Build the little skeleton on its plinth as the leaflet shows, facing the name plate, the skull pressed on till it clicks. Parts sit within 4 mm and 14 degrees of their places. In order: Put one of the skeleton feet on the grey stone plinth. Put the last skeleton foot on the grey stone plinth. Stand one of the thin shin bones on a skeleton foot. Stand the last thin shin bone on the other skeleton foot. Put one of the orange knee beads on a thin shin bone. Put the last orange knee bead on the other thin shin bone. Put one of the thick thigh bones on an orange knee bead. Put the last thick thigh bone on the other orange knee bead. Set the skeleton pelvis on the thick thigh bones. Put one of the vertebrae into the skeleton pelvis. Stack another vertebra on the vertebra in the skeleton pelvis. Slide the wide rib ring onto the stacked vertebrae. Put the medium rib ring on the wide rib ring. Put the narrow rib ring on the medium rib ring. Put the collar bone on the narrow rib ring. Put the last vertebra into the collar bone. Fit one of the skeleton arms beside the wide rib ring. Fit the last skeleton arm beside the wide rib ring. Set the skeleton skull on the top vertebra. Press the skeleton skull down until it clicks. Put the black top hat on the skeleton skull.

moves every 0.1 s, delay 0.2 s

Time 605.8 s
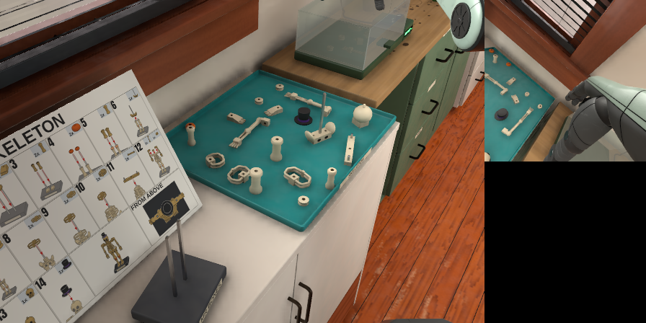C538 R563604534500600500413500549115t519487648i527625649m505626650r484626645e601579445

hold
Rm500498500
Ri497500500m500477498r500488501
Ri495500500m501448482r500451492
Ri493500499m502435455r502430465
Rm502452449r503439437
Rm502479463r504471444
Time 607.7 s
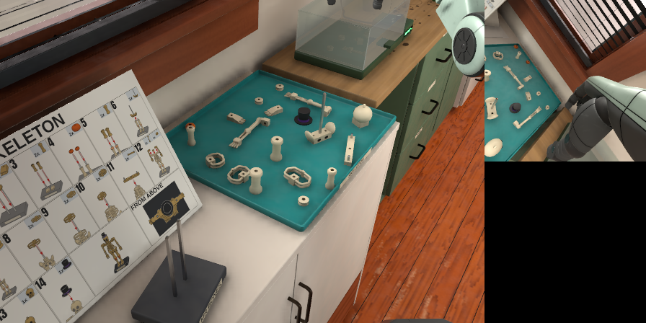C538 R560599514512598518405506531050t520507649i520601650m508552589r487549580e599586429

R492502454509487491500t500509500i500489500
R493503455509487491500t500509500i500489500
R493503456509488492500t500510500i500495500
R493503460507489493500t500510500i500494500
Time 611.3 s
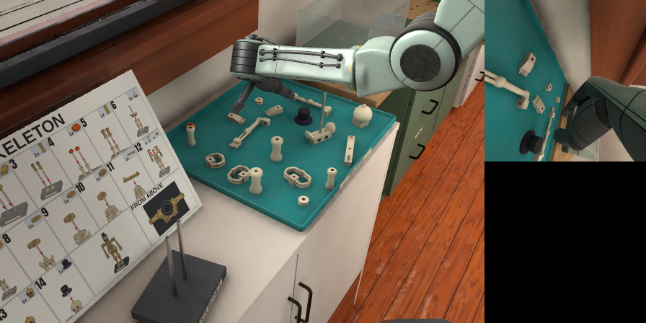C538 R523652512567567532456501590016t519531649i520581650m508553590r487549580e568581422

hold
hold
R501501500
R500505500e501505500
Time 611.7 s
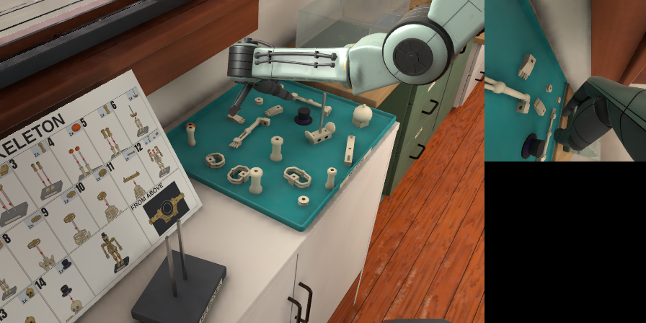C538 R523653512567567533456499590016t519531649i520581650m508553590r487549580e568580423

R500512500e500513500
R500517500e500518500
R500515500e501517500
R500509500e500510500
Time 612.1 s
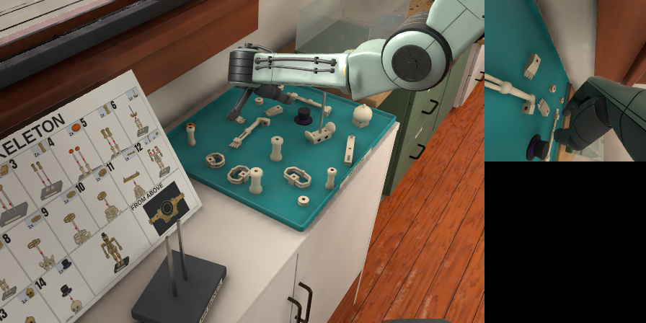C538 R523658512567567533456499590016t519531649i520581650m508553590r487549580e568585423

hold
hold
hold
hold
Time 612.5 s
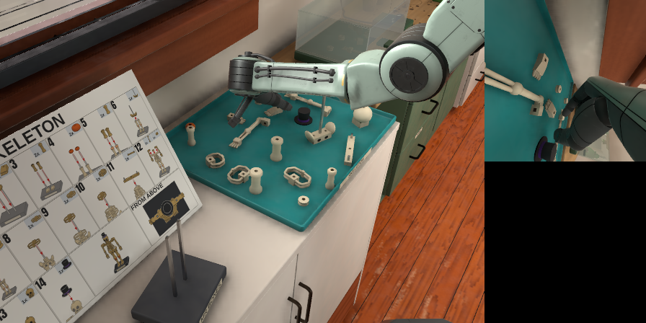C538 R523660512567567533456499590016t519531649i520581650m508553590r487549580e568587423

R495502503
R491505507
R490509508499499500500
R491514507
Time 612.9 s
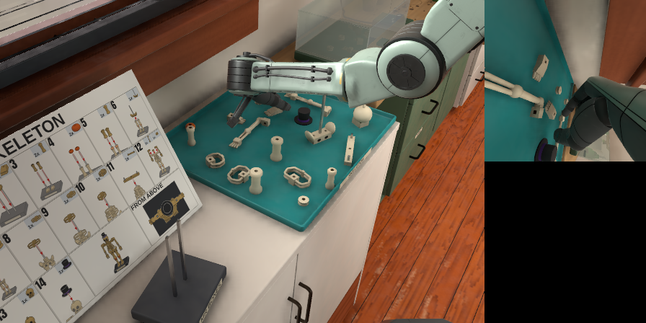C538 R521661513567567533456499590016t519531649i520581650m508553590r487549580e565585425

R495513504
R498509501
R500505499
hold
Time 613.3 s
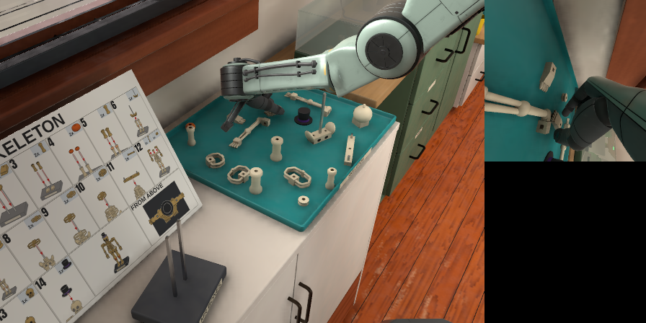C538 R519666515567567533456500590016t519531649i520581650m508553590r487549580e558581429

hold
hold
Rt500503500i500497500
R500501500t500507500i501494500
R500502500
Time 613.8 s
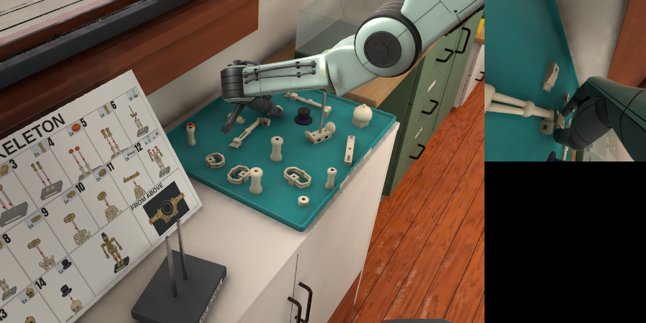C538 R519667515566567533455500590016t519532649i520580650m508553590r487549580e558581429

Rt500506500i501494500
R500502500t500505500i501494500
R500501500t500505500i501493500
R501497499t500502500
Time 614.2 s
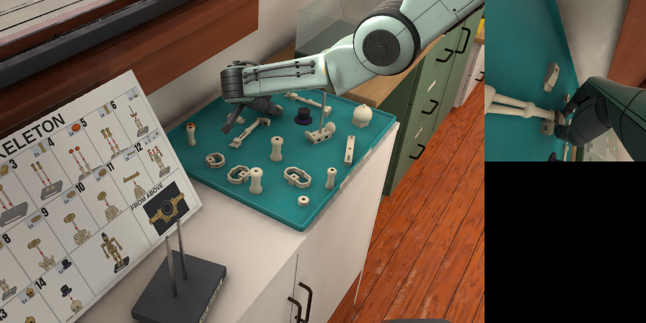C538 R519667515566567533455500590006t520539649i521575651m508553590r487549580e557580430

R501491499t500504499i501493498m500500499r500500499
R500484500t501508497i501491497m500500496r500500497
R500481500t501507497i501494497r500500496
R501484500t501506498i501496498m500500496
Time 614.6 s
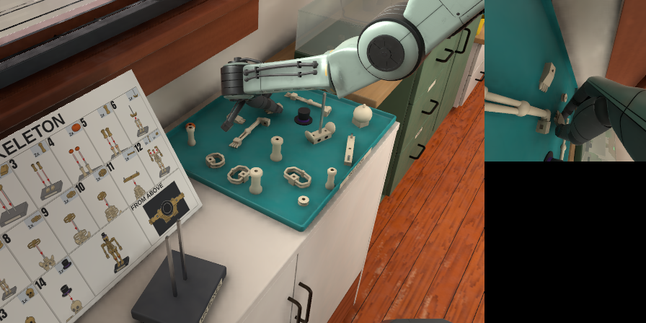C538 R519663515566567533455500590004t520539649i521572651m508553588r487549579e561583428

R501489500m500500496r500500497
R500494500i500495499m500500496r500500497
Rt500505499m500500496r500500497
Rm500500498r500501497
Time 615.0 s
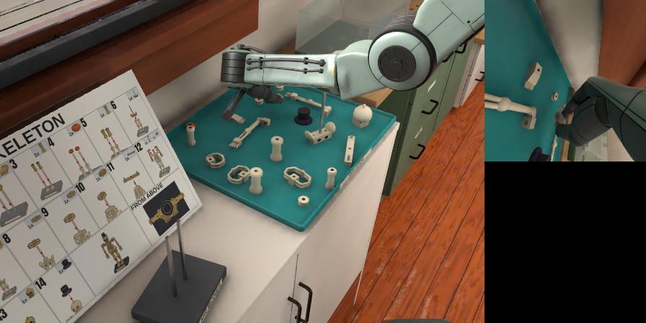C538 R519658515566567533455500590004t520540648i521573650m508553583r487549575e564585426

hold
R500499500
R499496498500498500500
R498492494500495500500
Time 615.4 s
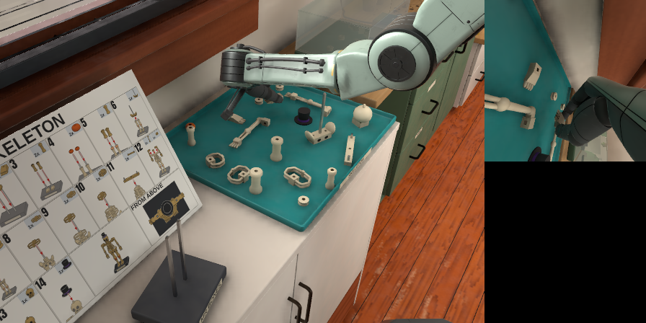C538 R519658515566567533455500590004t520540649i521573651m508553581r487550572e564585426

R496487487500491500500
R494485479500488500500
R491484472501486500500
R490484467501484500500t501506498i501493498m500500499r500501499
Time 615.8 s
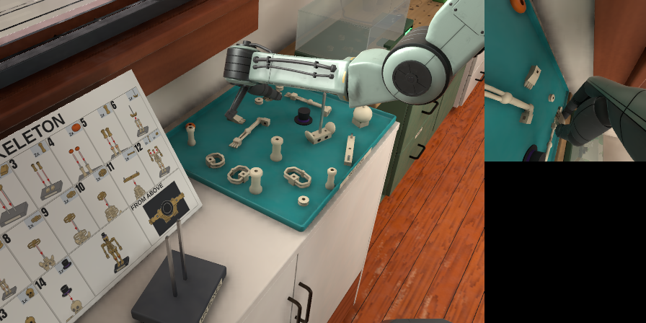C538 R517653510561567541444500583004t520540649i521573651m508553581r487550572e572590419

R489484465500483500500t501508498i501492498m500500498r500501498
R488485464500483500500i501491497m500500497r500501497
R488486464500482500500t501509498i502490497m500500497
R489488464500482499500t501510497i502489496m500501497r499501498
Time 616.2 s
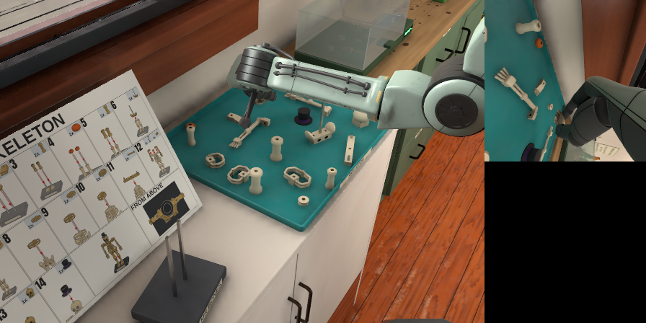C538 R511645495549567556425499566004t520540648i521573651m508553579r487551570e585596408

R489488464500483500500t501511497
R488488464500483500500i501490497
R488489464500482500500t501510497m500500499
R488489464499482500500
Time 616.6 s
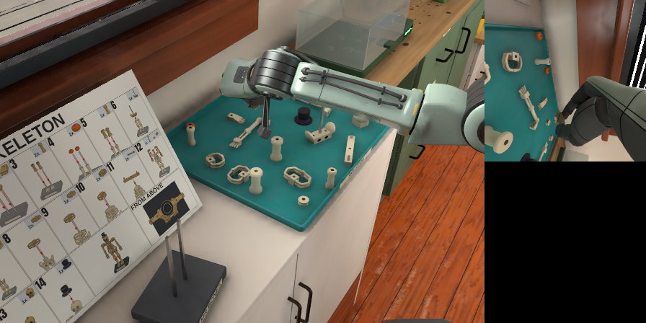C538 R506639480532567567410499543004t520540648i521572650m508554577r486552568e596598401

R488489465499482500500
R488490465500482500500
R488490464500482500500
R488490464499483500500
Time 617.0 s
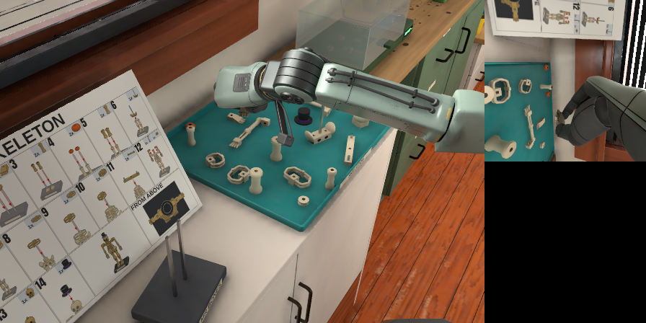C538 R500634464512567573401499517004t520541648i521573650m508554576r486552568e606599397

R488491464499483500500
R487491465499482501500
R487491465500482501500
R488491465500482500500
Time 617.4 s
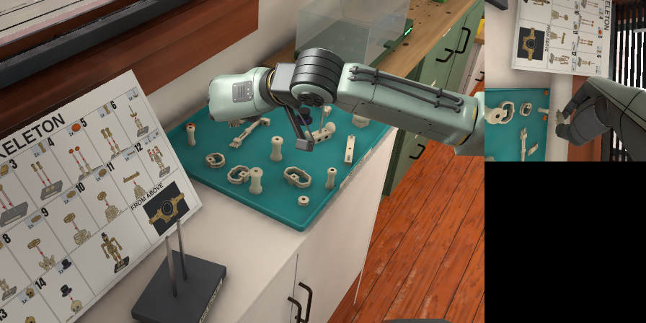C538 R494630448492567574400499490004t520541648i521573650m508554576r486552568e612598396

R488492464499482500500
R487492465499482500500
R487492465499482500500
R487492465499482500500
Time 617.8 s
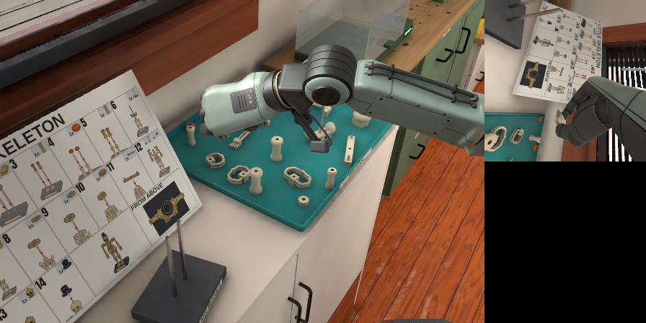C538 R488625432472567569407499464004t520541648i521573650m508554576r486552568e615598396

R487493465499481500500
R486493465499481500500
R486493466499482500500
R486494465499482500500
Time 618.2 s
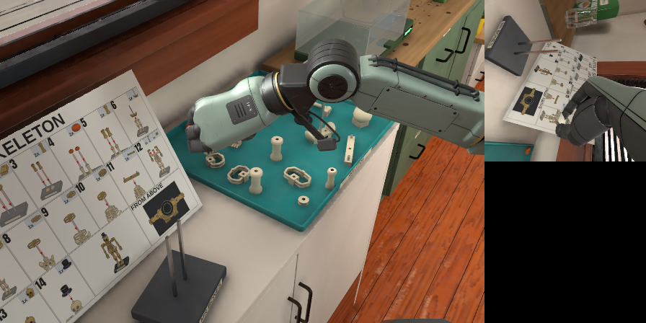C538 R482622416454567559420499439004t520541648i521573650m508554576r486552568e614598397

R487495465499482500500
R486496465499482500500
R486496466499482500500
R487498467499482500500
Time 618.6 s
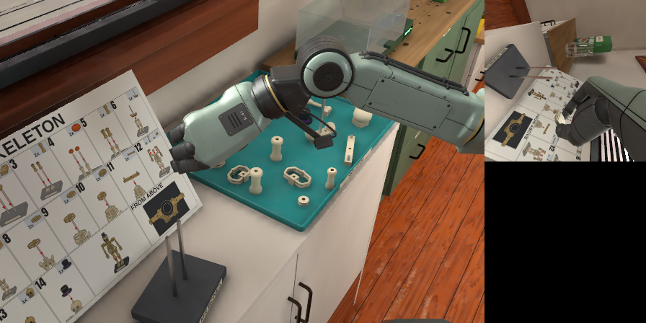C538 R475619400440566545439499420004t520541648i521573650m508554576r486552568e609599397

R488500472499485500500
R490502477499488500500
R493504484499491500500
R496505491500494500500t501508498i501491497r500500499
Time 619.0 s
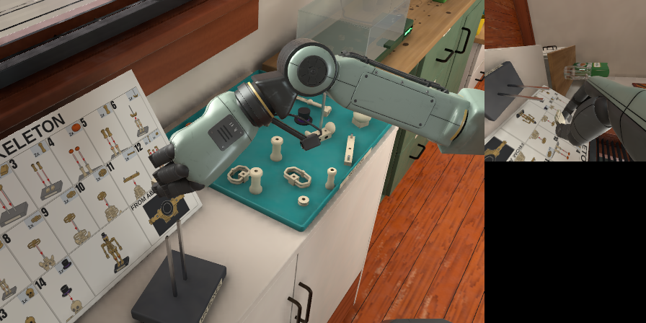C538 R470618387431566530459498409004t520541648i521573650m508554576r486552568e602599397

R498503497500497500500i501492498
Rt501504499i501495499m500500501r500500501
Rm500499503r501499502
R500500500r501499503
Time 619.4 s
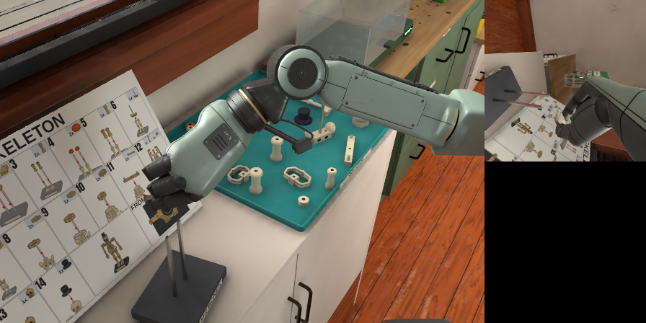C538 R469620384430566526464498407004t520540648i521573650m508554576r486552567e601598397

R501500499m500499503r500499503
R506501497
R512502495
R516504493499499500500
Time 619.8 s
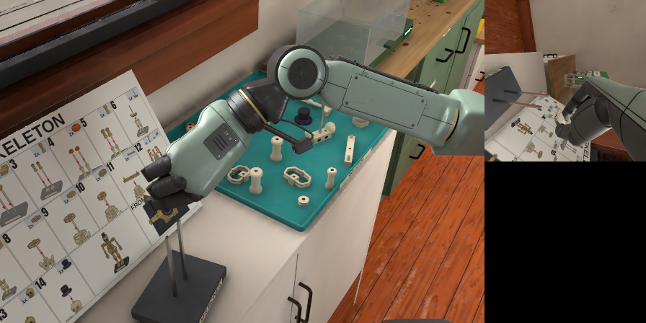C538 R470620383430566526464498407004t520540648i521573651m508553579r486550571e602599397

R517506492499499499500
R514509494
R510511496
R505509497
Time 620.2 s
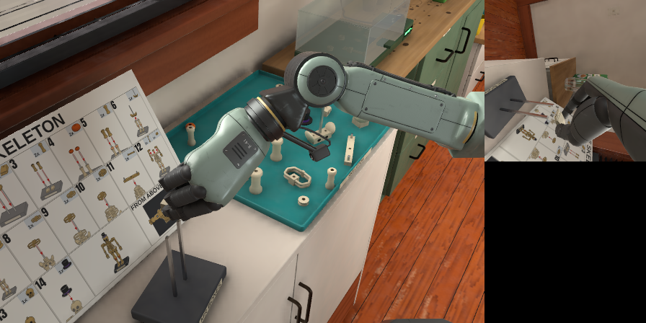C538 R477623380430567525465498407004t520540648i521573651m508553580r486550571e609599397

R503506499
R502505500
R500505500
R500504500
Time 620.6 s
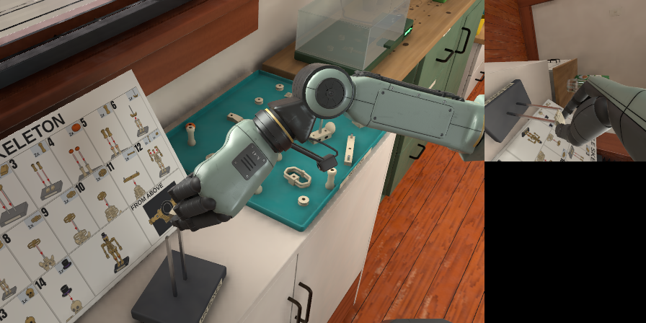C538 R479626380430567525465498407004t520540648i521573651m508553580r486550571e611599397

R500504500
R500504500
R500504500
hold
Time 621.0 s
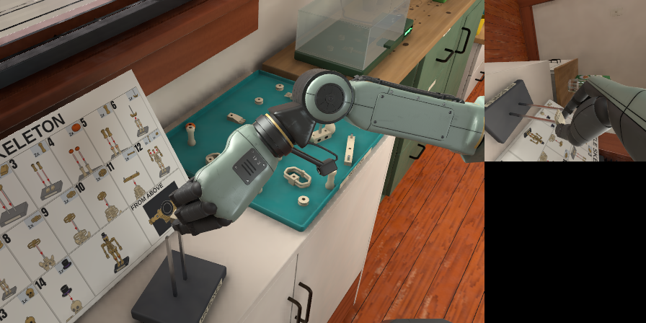C538 R479628380430567525465498407004t520540648i521573651m508553580r486550571e611599397

hold
hold
R500505500
R500510500
